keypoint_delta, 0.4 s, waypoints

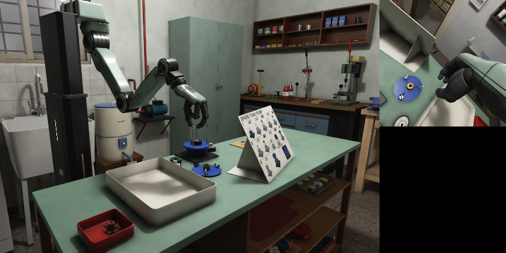R 24 220 1032, 0 100 0, 84 0 -54, 26, tips 19 34 148, 31 79 150, 8 79 150, -13 48 80. Base. Camera 457, 0 22 98, 100 0 0

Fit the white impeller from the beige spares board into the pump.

R501500501499500500499500500t500500500r500500499 B596504547
